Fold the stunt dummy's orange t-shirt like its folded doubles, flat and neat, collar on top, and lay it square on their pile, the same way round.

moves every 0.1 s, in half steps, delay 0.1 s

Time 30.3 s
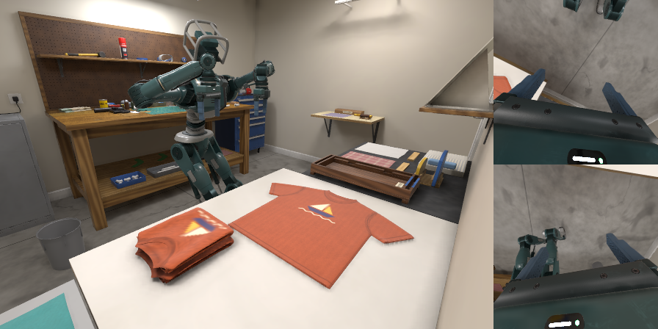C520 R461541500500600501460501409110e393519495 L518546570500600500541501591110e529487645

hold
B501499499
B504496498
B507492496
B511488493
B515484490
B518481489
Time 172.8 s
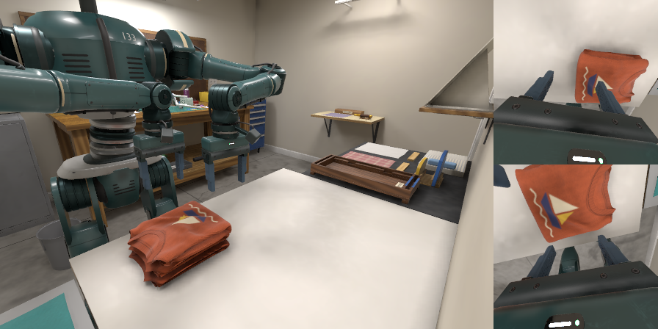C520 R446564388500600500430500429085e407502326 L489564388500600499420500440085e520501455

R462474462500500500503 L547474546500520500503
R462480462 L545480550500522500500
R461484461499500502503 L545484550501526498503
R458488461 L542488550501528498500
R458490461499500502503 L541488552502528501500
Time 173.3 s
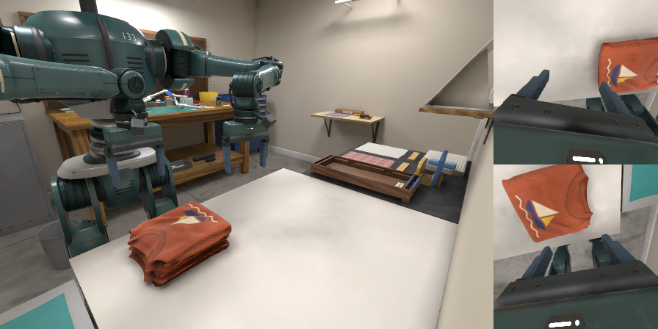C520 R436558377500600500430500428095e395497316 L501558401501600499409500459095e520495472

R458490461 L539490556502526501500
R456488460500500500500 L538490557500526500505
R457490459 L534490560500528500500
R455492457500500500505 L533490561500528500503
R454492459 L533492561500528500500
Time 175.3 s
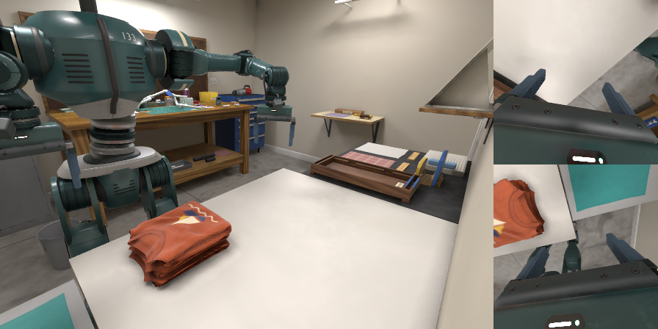C520 R404553347500600500430500428110e339491308 L523554446500600499403500525108e497486516

hold
hold
hold
hold
hold
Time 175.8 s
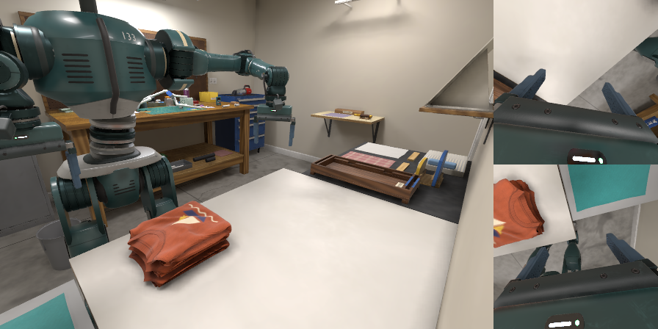C520 R404553347500600500430500428110e339491308 L523554446500600499403500525108e497486516

done
